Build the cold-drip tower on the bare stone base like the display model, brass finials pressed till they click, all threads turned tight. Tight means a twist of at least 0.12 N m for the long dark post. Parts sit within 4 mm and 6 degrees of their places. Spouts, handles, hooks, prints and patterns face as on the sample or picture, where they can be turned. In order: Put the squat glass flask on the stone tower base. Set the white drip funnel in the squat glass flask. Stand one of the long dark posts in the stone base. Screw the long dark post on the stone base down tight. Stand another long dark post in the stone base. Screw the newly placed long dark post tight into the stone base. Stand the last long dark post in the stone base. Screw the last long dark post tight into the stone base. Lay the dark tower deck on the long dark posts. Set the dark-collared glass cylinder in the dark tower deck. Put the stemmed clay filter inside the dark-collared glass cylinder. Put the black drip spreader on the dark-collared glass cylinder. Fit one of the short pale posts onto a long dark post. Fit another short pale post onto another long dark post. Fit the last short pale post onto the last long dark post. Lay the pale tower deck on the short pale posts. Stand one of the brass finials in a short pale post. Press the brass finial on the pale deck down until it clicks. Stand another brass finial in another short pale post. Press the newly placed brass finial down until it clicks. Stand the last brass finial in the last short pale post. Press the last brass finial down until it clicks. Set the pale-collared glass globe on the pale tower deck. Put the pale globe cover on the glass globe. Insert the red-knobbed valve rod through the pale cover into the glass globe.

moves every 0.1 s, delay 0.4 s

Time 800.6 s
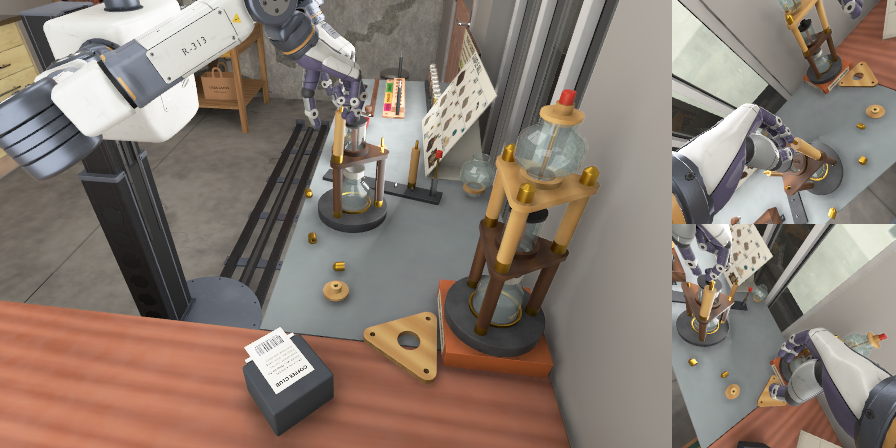C537 R501572419501600500589499545045t515517624i524577626m507576626r490540566l478539559e414554369 L503583482500600499408501539005t515463624i524444625m507443626r490460566l478461560e482547575

L502504499
L500507500
L499509500
L500511500
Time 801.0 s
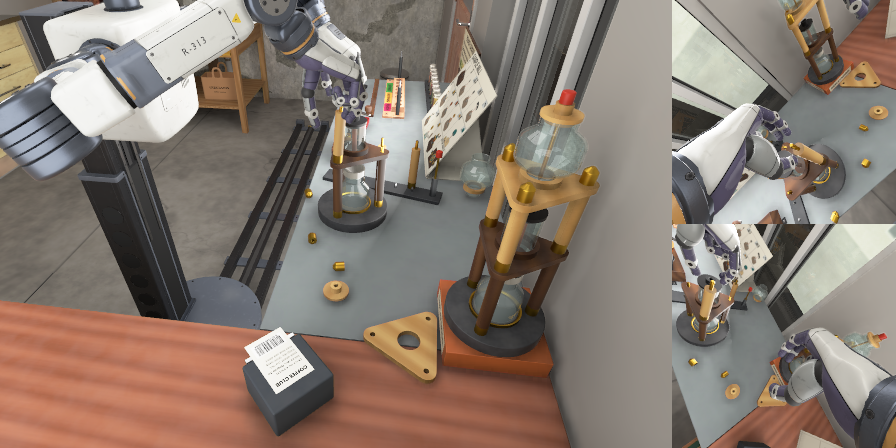C537 R502572419501600500589499545045t515517624i524577626m507576626r490540566l478539559e414554369 L506583480500600500408500539035t515478624i524428625m506428626r490460566l478461560e482548573

L500511500
L500510500
L500510500
L500511500e500502503
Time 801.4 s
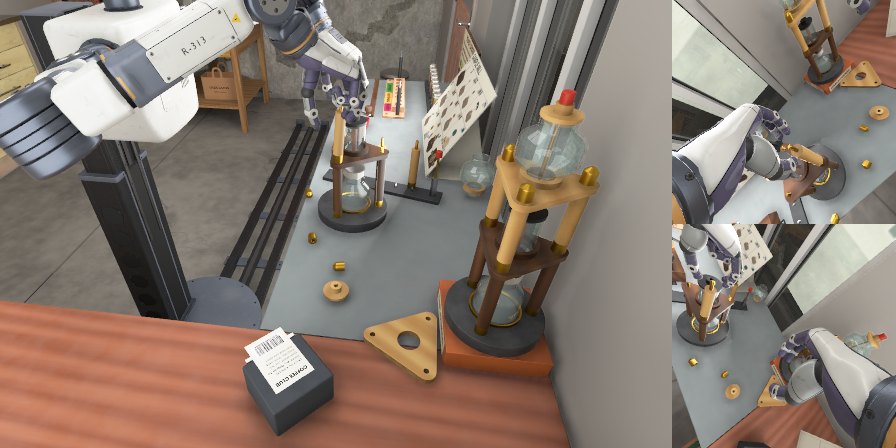C537 R501571419501600500589499545045t515517624i524577626m507576626r490540566l478539559e414554369 L506586480500600500408500539036t515479624i524428625m506427626r490460566l478461560e482549573

L500512500
L500512500
L500511500
L500507500
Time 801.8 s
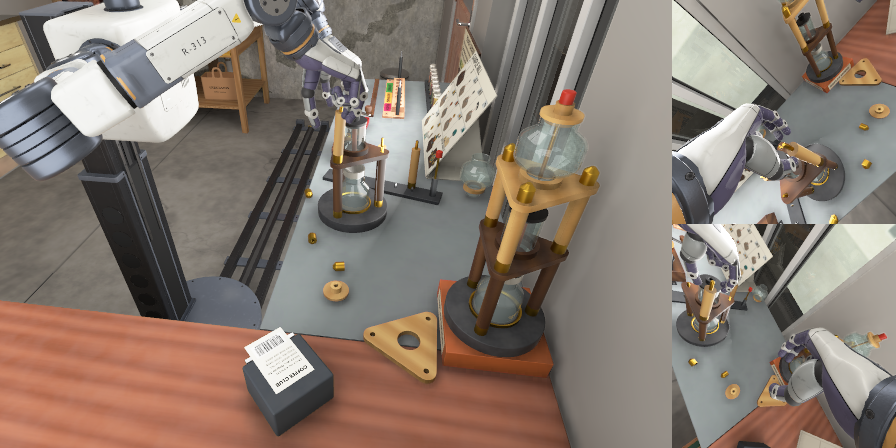C537 R501572419501600500589499545045t515517624i524577626m507576626r490540566l478539559e414554369 L506591480500600500408500539036t515479624i524428625m506427626r490460566l478461560e483551574

hold
hold
Lt500494500i500505500m500506500
L500500500
